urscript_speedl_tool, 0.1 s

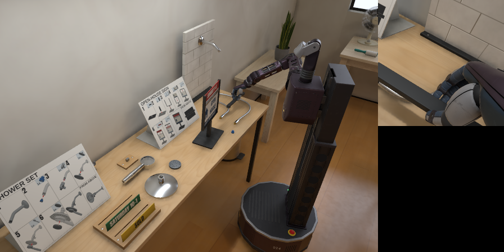R 354 1078 1872, -17 94 -30, -87 0 50, 17, tips 13 22 105, 18 52 105, 3 51 105, -11 51 102, -23 49 92. Base. Camera 1161, 2 58 82, 100 -3 0

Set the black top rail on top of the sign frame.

speedl(in_tool([0.188, 0.075, -0.112, 0.04, 0.03, -0.06]), a=5)
rq_move(247)
set_thumb([0.000, 0.000, 0.000])
set_index([0.000, 0.000, 0.000])
set_middle([0.000, 0.000, 0.000])
set_ring([0.000, 0.000, 0.000])
set_little([0.000, 0.000, 0.000])
set_base([0.000, 0.000, 0.00])
